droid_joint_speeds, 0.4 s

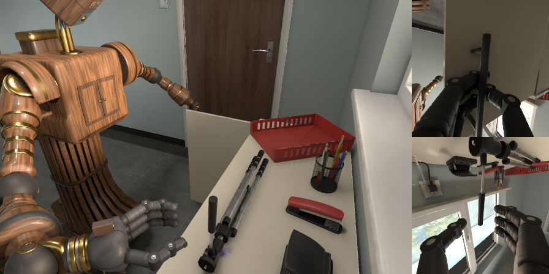R joints 45 38 54 109 -66 -164, 774 -432 532, 73 69 0, -69 73 0, 51, tips 0 -35 145, 23 34 146, 0 34 146, -23 34 146. L joints -35 65 64 -16 82 -41, 325 531 222, 51 -83 -24, 85 52 0, 0, tips 0 2 142, 23 7 142, 0 -8 148, -23 11 140. Torso joints 572. Camera 975 -704 911, -38 79 -48, 90 43 -1

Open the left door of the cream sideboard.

[0.15, -0.21, -0.17, -0.06, 0.08, -0.12, 0.68, 0.000, 0.017, 0.000, 0.000, -0.017, 0.000, 0.000, -0.017, 0.000, 0.000, -0.017, 0.000, 0.03, -0.01, -0.05, -0.02, 0.04, 0.01, 1.00, 0.000, 0.059, 0.037, 0.000, -0.016, 0.007, 0.000, -0.056, 0.026, 0.000, -0.006, 0.003, 0.000]
